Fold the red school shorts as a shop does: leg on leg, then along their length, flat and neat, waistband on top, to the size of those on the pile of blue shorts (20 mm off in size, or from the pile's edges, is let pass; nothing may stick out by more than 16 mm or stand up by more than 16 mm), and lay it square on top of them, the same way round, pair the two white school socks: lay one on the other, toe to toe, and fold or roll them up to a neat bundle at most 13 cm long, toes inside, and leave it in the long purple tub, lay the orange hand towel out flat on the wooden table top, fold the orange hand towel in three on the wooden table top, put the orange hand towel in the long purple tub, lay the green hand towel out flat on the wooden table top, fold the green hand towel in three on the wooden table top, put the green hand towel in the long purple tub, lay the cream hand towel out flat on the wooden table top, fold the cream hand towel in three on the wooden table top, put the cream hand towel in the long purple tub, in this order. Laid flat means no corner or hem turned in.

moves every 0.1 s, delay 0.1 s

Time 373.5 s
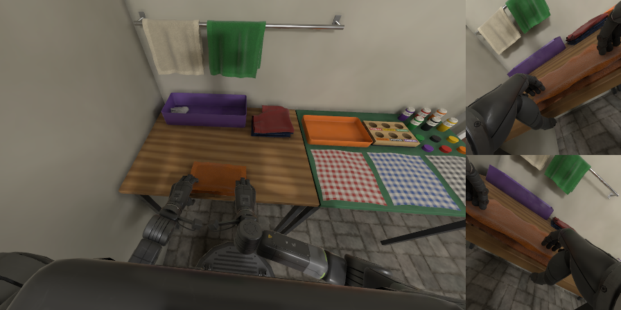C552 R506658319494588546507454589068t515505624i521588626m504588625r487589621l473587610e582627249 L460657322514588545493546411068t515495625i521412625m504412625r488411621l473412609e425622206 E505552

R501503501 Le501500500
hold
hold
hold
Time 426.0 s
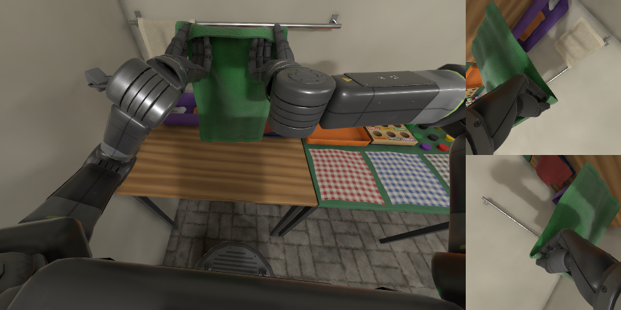C553 R523530351496449586497586551000t516537625i522551626m504553626r487547622l473549609e597536299 L476530356514449585492414449000t516459625i523448626m502451625r487453622l473451609e420588309 E505552

hold
hold
hold
hold
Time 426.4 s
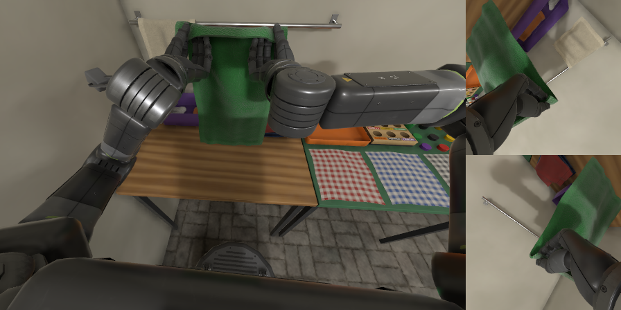C553 R523530351496449586497586551000t516537625i522551626m504553626r487547622l473549609e597536299 L476530356514449585492414449000t516459625i523448626m502451625r487453622l473451609e420588309 E505552

hold
hold
hold
hold
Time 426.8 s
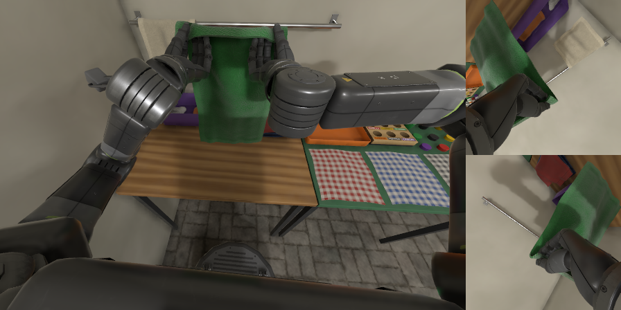C553 R523530351496449586497586551000t516537625i522551626m504553626r487547622l473549609e597536299 L476530356514449585492414449000t516459625i523448626m502451625r487453622l473451609e420588309 E505552

hold
hold
hold
hold
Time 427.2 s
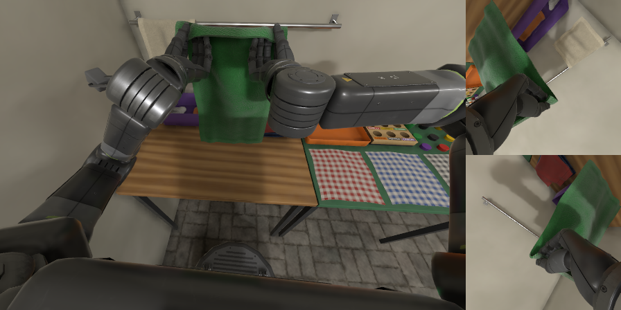C553 R523530351496449586497586551000t516537625i522551626m504553626r487547622l473549609e597536299 L476530356514449585492414449000t516459625i523448626m502451625r487453622l473451609e420588309 E505552

hold
hold
hold
hold
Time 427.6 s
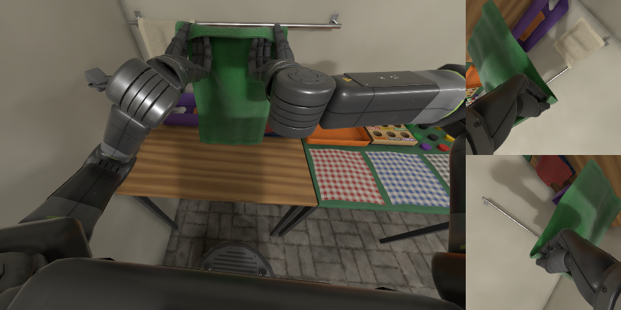C553 R523530351496449586497586551000t516537625i522551626m504553626r487547622l473549609e597536299 L476530356514449585492414449000t516459625i523448626m502451625r487453622l473451609e420588309 E505552

hold
hold
hold
hold
